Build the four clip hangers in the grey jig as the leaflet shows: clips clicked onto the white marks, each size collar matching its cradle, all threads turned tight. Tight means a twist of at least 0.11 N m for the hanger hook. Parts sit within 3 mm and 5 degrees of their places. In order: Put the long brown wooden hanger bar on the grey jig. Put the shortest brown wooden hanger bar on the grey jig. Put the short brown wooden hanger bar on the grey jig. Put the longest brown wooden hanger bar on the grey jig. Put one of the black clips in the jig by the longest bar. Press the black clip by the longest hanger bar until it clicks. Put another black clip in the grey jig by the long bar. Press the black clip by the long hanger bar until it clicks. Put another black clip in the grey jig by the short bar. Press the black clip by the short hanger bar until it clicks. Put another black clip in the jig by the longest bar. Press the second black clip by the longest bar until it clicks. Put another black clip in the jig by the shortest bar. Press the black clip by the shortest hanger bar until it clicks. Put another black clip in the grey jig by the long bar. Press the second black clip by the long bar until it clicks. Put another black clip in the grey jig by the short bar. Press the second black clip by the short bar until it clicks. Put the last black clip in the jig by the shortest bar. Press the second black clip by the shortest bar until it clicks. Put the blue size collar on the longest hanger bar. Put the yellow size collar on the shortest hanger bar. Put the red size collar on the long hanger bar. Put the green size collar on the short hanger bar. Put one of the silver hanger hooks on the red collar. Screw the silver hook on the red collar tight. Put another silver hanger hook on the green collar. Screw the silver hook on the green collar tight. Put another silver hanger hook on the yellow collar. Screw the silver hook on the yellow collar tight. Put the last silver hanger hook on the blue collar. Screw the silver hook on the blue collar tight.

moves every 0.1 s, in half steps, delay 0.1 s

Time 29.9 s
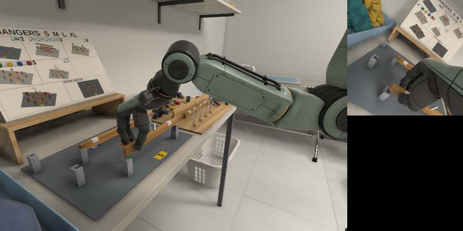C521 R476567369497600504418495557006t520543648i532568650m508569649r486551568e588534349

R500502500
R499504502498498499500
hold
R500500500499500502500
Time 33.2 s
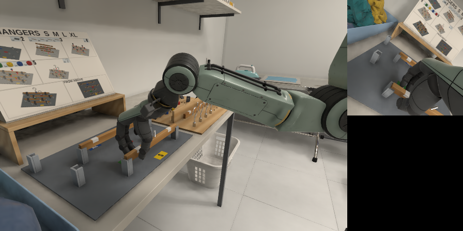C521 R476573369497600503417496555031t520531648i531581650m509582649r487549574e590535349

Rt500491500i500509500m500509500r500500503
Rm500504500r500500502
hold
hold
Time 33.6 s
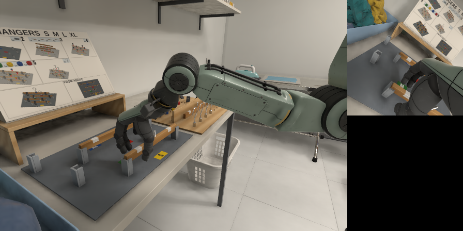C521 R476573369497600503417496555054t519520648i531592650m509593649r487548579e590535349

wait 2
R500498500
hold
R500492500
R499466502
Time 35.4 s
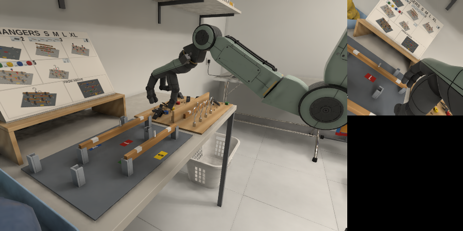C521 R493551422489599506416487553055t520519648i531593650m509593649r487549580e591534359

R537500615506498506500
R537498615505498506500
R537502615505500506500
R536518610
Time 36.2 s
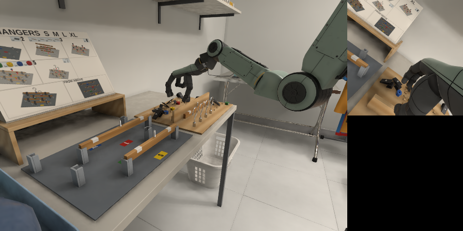C521 R507560465482598510416480551055t520519648i531593650m509593649r487549580e589530377

hold
hold
hold
R497526497
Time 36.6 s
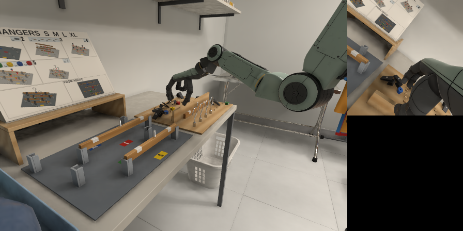C521 R507563466482598511416479551055t520519648i531593650m509593649r487549580e589530377

R497550495
R497554495
R499546497
R501540498
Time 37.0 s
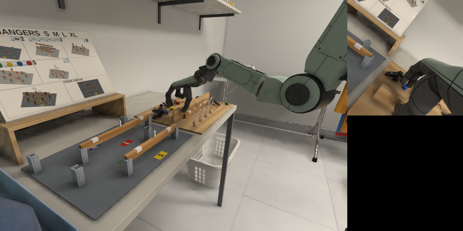C521 R507572465483598511416480551055t520519648i531593650m509593649r487549580e590531375

R501534498
R503524503
R507514511
R512506521
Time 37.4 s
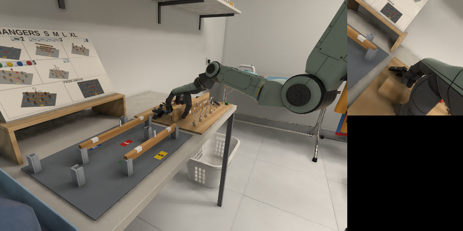C521 R507579466482598511416479551055t520519648i531593650m509593649r487549580e590531375

R519502527
R522498530
R521498532
R521498532
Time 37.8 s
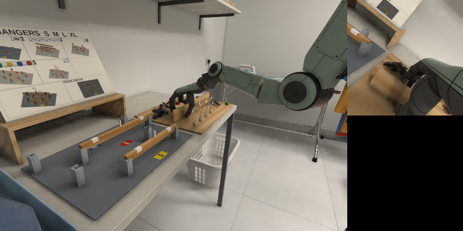C521 R511579472482598511416479551055t520519648i531593650m509593649r487549580e590530378

R524500531
R521500532
R521500532
R521500532
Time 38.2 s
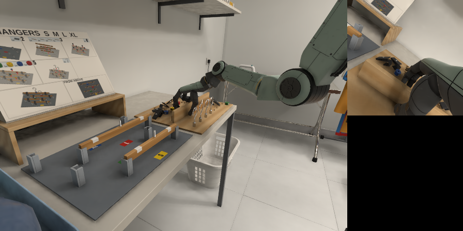C521 R516579479482598511416479551055t520519648i531593650m509593649r487549580e590529383

R521498532
R521498532
R524500531
R521500532
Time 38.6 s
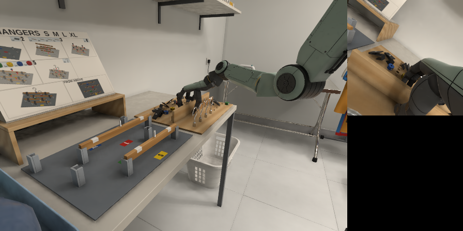C521 R521579486482598511416479551055t520519648i531593650m509593649r487549580e591527388

R524500531
R521498532
R520498529
R514488517
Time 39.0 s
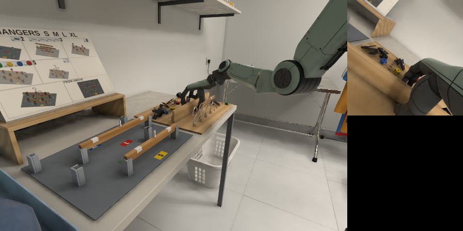C521 R526579493482598511416479551055t520519648i531593650m509593649r487549580e591524393

R505474504
R501450498
R499430497
R498428499
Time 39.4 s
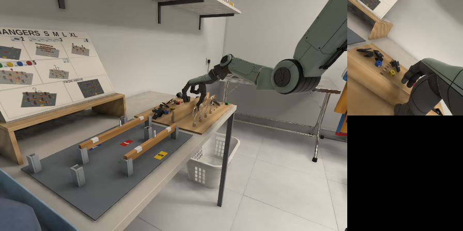C521 R527571494482598511417479551055t520519648i531593650m509593649r487549580e592524395

R500440500
R500466500
R500488500
hold
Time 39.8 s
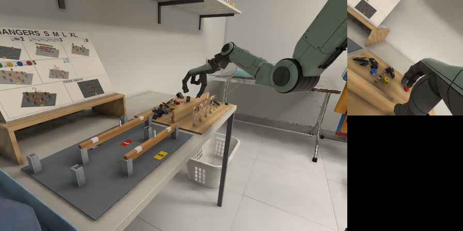C521 R527560494482598511417479551055t520519648i531593650m509593649r487549580e591523395

hold
R500486500t500502500i500499500m500499500
R500470500t500505500i500495500m500495500
R500464500t500509500i500492500m500492500
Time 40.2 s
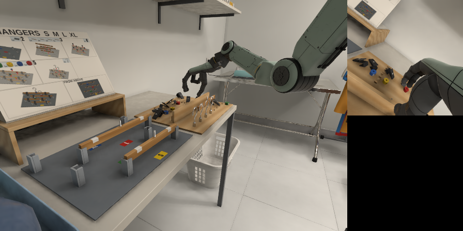C521 R527558494482598511416479551053t520520648i531592650m509592649r487549580e591523396

R500470500t500510500i500490500m500490500
R500482500t500510500i500489500m500490500
Rt500501500i500499500m499499500
Rt500510498i499495499m499495499r500500498
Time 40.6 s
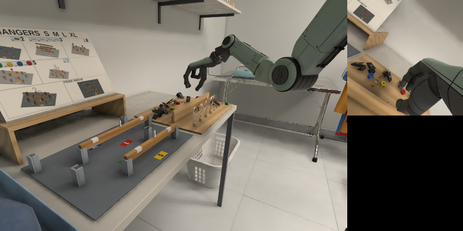C521 R527553494482598511416479551029t520532648i531580650m509580650r487549580e591522397

Rt500499500i500498500m500498500r500499500
Rt500501501m500497501r500500501
Rt500503500i500499500m500498500r500500501 B501500498
Rt501516496i499493498m500493497r500501497 B504500491
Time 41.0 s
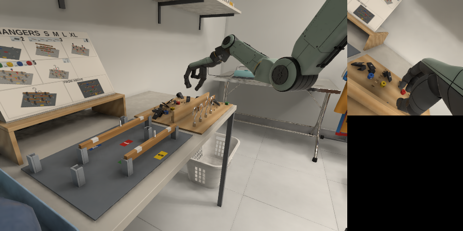C521 R527553494482598511416479551026t520533648i531578650m508578650r487548580e591522397

Rt499500500i500499500m501500500r500501500 B508500480
R499500502500502500500m500502501r500500501 B512500469
Rt499492502 B516499460
Rt500497501 B519499452
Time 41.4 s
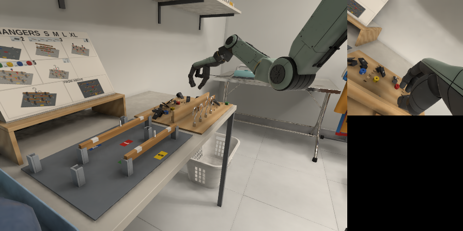C521 R534553502483598512421479557022t519536648i531577650m508577649r487549580e591522399

R501500503i500501500 B521499446
B523499442
R502500501 B525499439
B525499438
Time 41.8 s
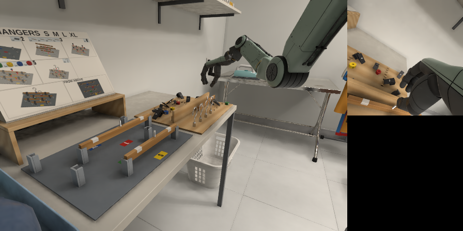C521 R554553519486598515432479570024t519534649i531578650m508577650r487549580e592522408

B524498439
B522499443
B520499450
B518499457
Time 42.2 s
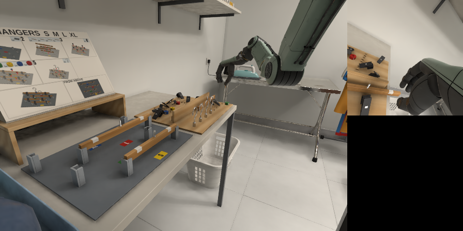C521 R577553533488598517445479581024t519534649i531578650m508577650r487549580e595522417

R498500499 B514499465
B510499475
R499498497 B506500486
R499498497
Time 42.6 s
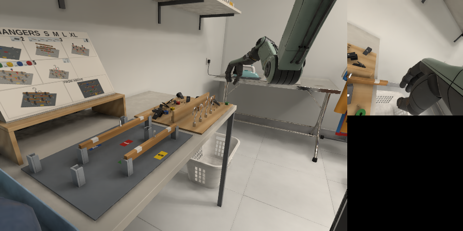C521 R591553539490598518454479586024t519534649i531578650m508577650r487549580e598522422

hold
hold
hold
hold
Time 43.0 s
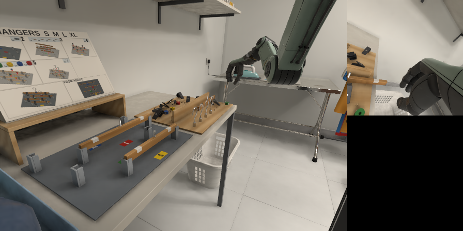C521 R591553539490598518454479586024t519534649i531578650m508577650r487549580e598522422

R479508506497486495500
R457518511494472492500
R440526517489462488500
R431530520488454486500
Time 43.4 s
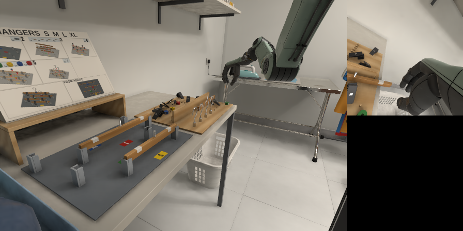C521 R585556540492599514441484579024t519534649i531578650m508577650r487549580e597520426

R431528520489454488500
R438524516488458490500
R452524512490466493500
R465532510493478496500
